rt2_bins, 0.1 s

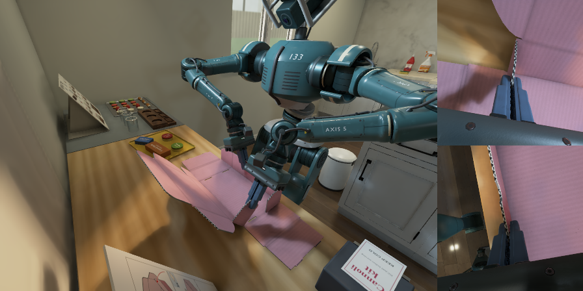R 344 85 51, 0 44 -90, 100 2 1, 3. L 475 255 79, 45 1 -89, 2 -100 -1, 3. Base. Camera 780 526 481, -51 -71 -49, -82 57 1

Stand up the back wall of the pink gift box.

0 128 128 128 128 128 128 255 122 128 124 128 119 126 246 128 128 128
